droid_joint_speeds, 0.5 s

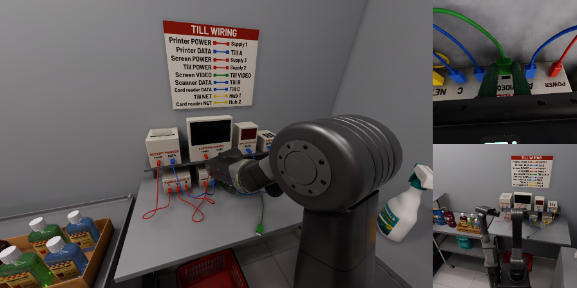R joints -85 26 87 -9 37 15, 189 562 961, 13 48 -87, -97 25 0, 20. Torso joints 350. Base. Head 60 24. Camera -124 82 1426, 46 79 -41, 86 -51 0

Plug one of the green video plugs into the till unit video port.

[0.01, 0.03, -0.05, 0.01, 0.02, -0.02, 1.00, 0.000, 0.000, 0.000, 0.000, 0.00, 0.00]
